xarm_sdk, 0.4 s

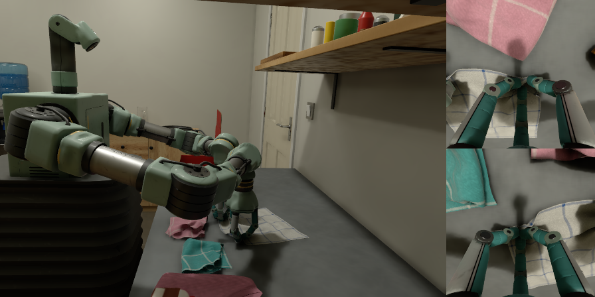R 528 -84 12, 0 0 -100, 54 84 0, 0, tips 0 -10 143, 5 3 142, -5 3 142. L 484 51 15, 0 0 -100, -74 67 0, 9, tips 0 21 146, 7 -3 147, -9 -2 147. Base. Camera 386 -898 443, 10 98 -20, 100 -9 4
right.set_servo_cartesian([527.6, -84.4, 12.0, 179.8, 0.2, 147.4])
right.set_gripper_position(0)
right.move_thumb(0.0, -10.4, 143.4)
right.move_index(5.5, 3.4, 141.6)
right.move_middle(-5.1, 2.7, 141.9)
left.set_servo_cartesian([484.5, 51.1, 15.4, 179.9, 0.0, -131.9])
left.set_gripper_position(55)
left.move_thumb(0.0, 20.8, 146.4)
left.move_index(7.0, -2.6, 146.6)
left.move_middle(-9.2, -2.1, 146.9)
base.move(0.0, 0.0, 0.0)

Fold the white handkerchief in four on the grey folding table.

right.set_servo_cartesian([526.2, -82.5, 9.0, 179.8, 0.0, 147.5])
right.move_thumb(0.0, -0.5, 139.2)
right.move_index(-5.5, -2.6, 134.6)
right.move_middle(6.9, -4.1, 134.9)
left.set_servo_cartesian([484.4, 49.2, 12.1, 179.8, -0.2, -132.0])
left.set_gripper_position(18)
left.move_thumb(0.0, 20.5, 146.1)
left.move_index(2.3, -1.4, 146.2)
left.move_middle(-4.4, -2.0, 146.4)
base.move(-0.2, 0.2, 0.0)
